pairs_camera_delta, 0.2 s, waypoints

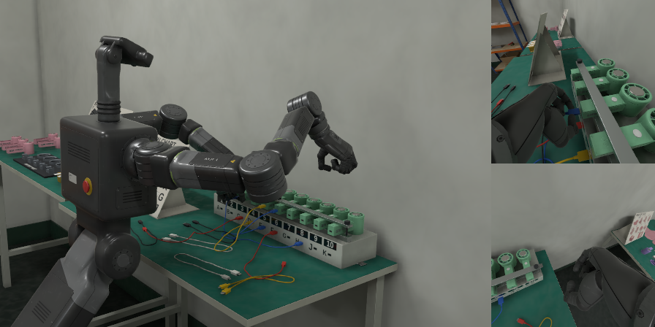R 247 28 1749, -6 85 52, 98 16 -15, 11, tips 17 29 106, 18 66 107, 6 43 74, -10 41 66, -22 39 60. L -24 131 2240, 34 73 60, 71 22 -67, 0, tips 14 -37 104, 18 -58 108, 6 -45 63, -10 -43 56, -22 -42 51. Base. Camera 776, 1 -97 -25

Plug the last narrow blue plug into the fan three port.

R: position x=+1 y=+0 z=+1 rotation rx=-0.1 ry=+0.0 rz=+0.1 grip=+1 thumb thumb_x=+0 thumb_y=+0 thumb_z=+0 index index_x=+0 index_y=+0 index_z=+0 middle middle_x=+0 middle_y=+0 middle_z=+0 ring ring_x=+0 ring_y=+0 ring_z=+0 little little_x=+0 little_y=+0 little_z=+0 | L: position x=+7 y=-3 z=+5 rotation rx=+0.1 ry=-3.2 rz=-0.8 thumb thumb_x=+7 thumb_y=-20 thumb_z=-11 index index_x=+5 index_y=+21 index_z=-15 middle middle_x=+0 middle_y=+0 middle_z=+0 ring ring_x=+0 ring_y=+0 ring_z=+0 little little_x=+0 little_y=+0 little_z=+0 | base forward=+0 left=+0 turn_left=+0.0
